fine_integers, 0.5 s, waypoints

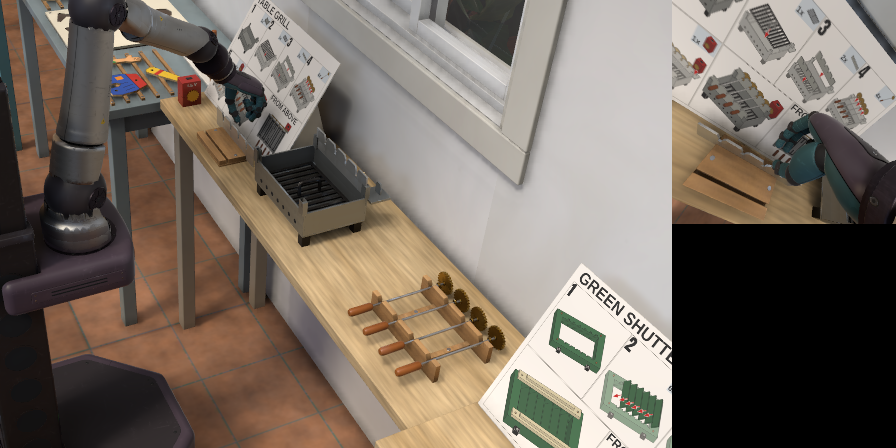R 515 224 95, 1 0 -100, 100 0 1, 18, tips 15 30 124, 24 63 126, 7 63 125, -10 40 66, -22 39 59. Base. Camera -275 -1458 1171, 43 68 -59, 87 -48 8
51528,22375,9500,22183,22142,8,1775,1455,3043,12426,2364,6305,12555,670,6331,12500,-982,4004,6584,-2150,3880,5946,0,0,0

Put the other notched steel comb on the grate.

50594,24795,8172,22281,22095,87,1766,1457,3097,12400,2358,6244,12569,673,6338,12498,-987,4002,6576,-2129,3882,5950,0,3,0
